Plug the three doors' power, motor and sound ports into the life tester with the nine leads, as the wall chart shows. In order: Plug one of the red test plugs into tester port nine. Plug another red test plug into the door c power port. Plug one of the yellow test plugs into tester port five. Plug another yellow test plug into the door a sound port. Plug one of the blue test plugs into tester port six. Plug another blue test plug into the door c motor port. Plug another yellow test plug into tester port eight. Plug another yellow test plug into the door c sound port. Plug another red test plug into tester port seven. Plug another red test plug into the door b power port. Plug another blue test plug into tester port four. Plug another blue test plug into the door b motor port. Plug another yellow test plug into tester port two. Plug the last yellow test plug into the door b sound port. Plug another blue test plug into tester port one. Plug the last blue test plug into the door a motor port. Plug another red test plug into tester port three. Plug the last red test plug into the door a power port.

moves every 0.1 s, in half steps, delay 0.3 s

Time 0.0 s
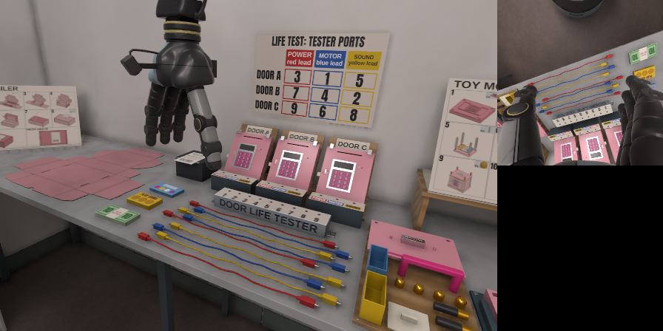C520 R474537378500600500434500575152t500408676i530590678m500590678r470590678e428383312

hold
Ri500503499r500503499
Ri500513494r500513494
Ri500520490r500520490
Ri500527483r500527483
Ri500521485r500521485
Ri500514489r500514489
Ri500507494r500507494
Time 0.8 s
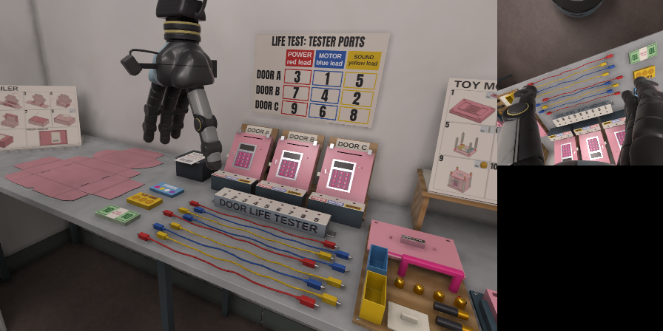C520 R474537378500600500434500575152t500407676i530610668m500590678r470610668e428383312

hold
hold
B500500495
B500500483
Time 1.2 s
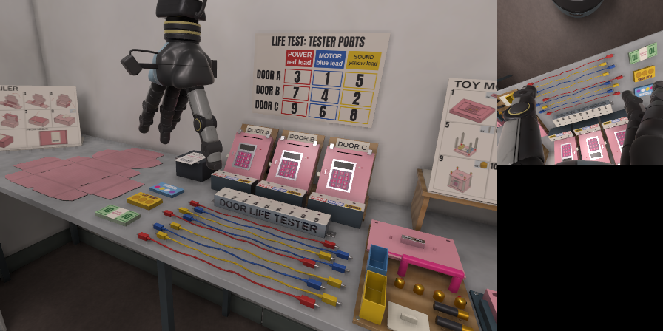C520 R474537378500600500434500575152t500407676i530624657m500590678r470624657e428383312

B500500468
R503500498 B500500454
R503500498 B500500443
R502500496 B500500436
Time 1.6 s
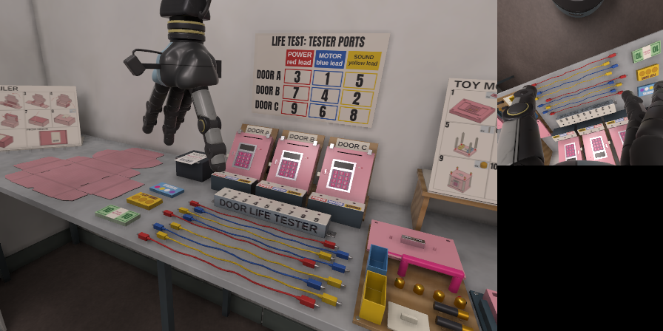C520 R480537372500600499438501578152t500407676i530625657m500590678r470625657e431383308

B500500436
B500500440
B500500448
B500500460
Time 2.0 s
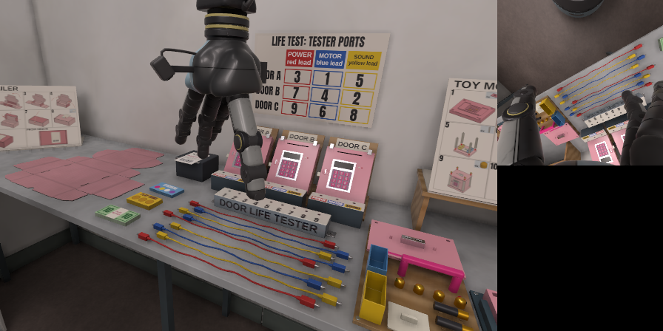C520 R499537348500600500453500588152t500407676i530625657m500590678r470625657e439383294

B500500476
R498500504 B502500491
B511500497
R500500503 B526500494
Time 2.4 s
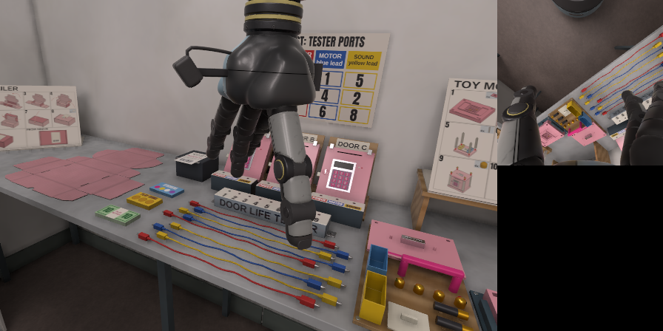C520 R509537330500600500464500593152t500407676i530625657m500590678r470625657e443383283

B540500489
B551499486
B557499484
B559499485
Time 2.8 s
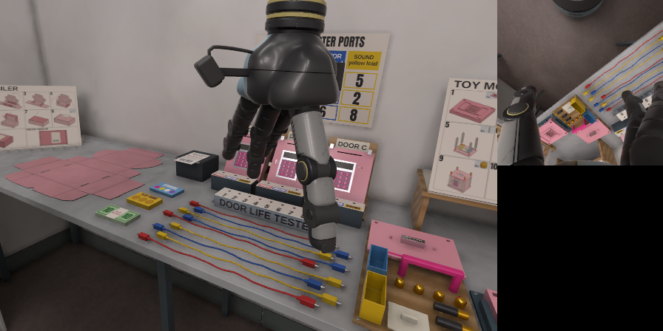C520 R519537331500600500466500594152t500407676i530625657m500590678r470625657e453383286

B556499485
B549499487
B538500490
B524500494
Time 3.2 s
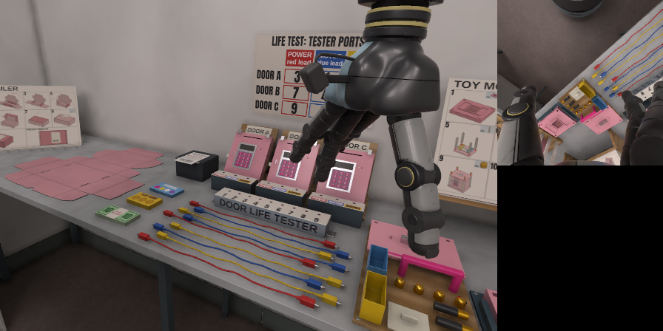C520 R546537331500600500470500596152t500407676i530625657m500590678r470625657e477383289

hold
hold
hold
hold
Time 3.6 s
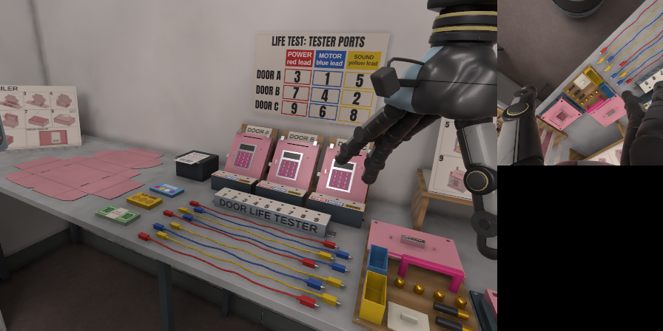C520 R558537331499600500472500596152t500407676i530625657m500590678r470625657e488383290

hold
hold
hold
hold
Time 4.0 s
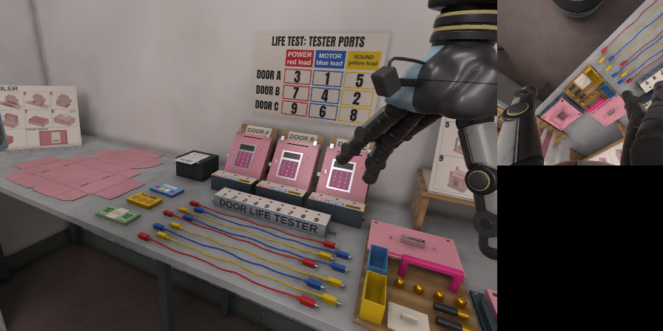C520 R558537331500600500472500596152t500407676i530625657m500590678r470625657e488383290

R492500506t500502500m500498500
R480500513500500503500t500506500m500494500
R465500524t500509500m500491500
R454502535499500506500t500510500m500490500
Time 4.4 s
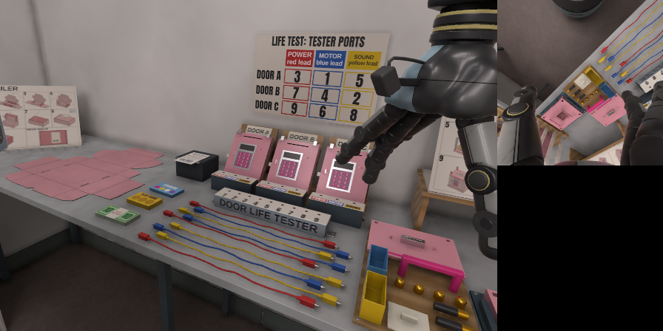C520 R557537331500600500472500596152t500408676i530625657m500590678r470625657e488383291

R437504546500500507500t500510499m500490499
R425504554499500508500t500509499m500490499
R416504558500500510500t500507500m500490500
R412504562500500510500t500506500m500490500
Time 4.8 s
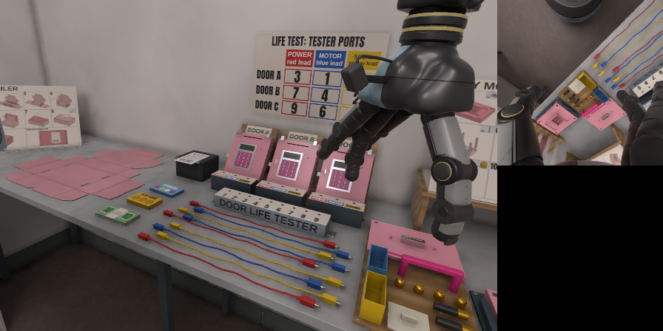C520 R547538338496600500472499596134t500420676i530625657m500577678r470625657e485382294

R413504561500500510500t500507500m500490500
R413504561498500511500t500507500m500489500
R414506562498500511500t500508500m500489500
R414510562500500510500t500508499m500489500
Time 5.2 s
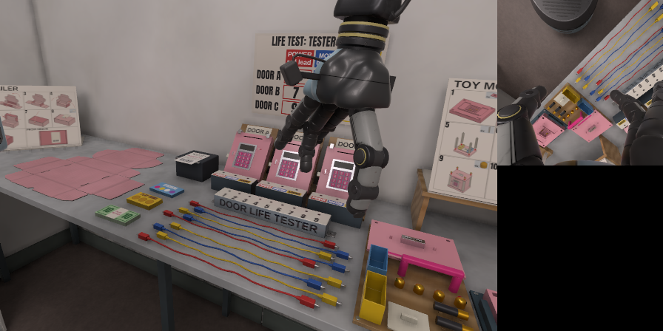C520 R529538352490599499473498596113t500428676i530625657m500564678r470625657e481380300

R415516560501498512500t500509499m500489499
R418524557501498512500t500509500m500489494
R422534556500500510500t500509500m500488489
R422542556500500510500t500509500m500489485
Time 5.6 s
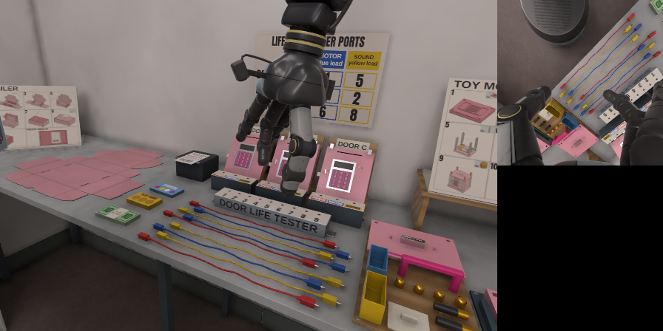C520 R510541365482598498473497596090t500437676i530625657m500551678r470625657e479381307

R422546556502500509500t500509500m500490488
R425550554502500509500t500509496m500491493
R426552551502500509500t500510491m500490498
R429548549500500507500t500511486m500490499
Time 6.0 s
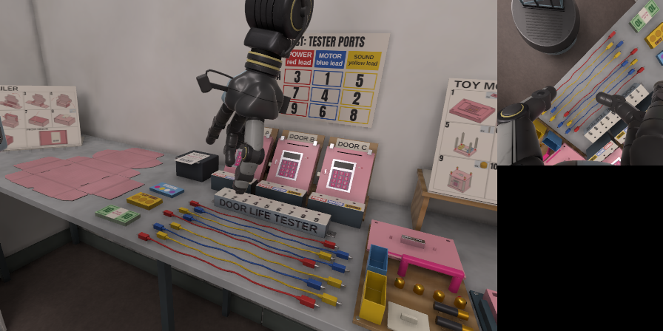C520 R493549377476597498473495596064t500447676i530625657m500535662r470625657e482387317

R441540542500500507500t500511486m500495500
R453532533t500510490m500495500
R467524523501500504500t500508495
R479514516t500507499m500497500
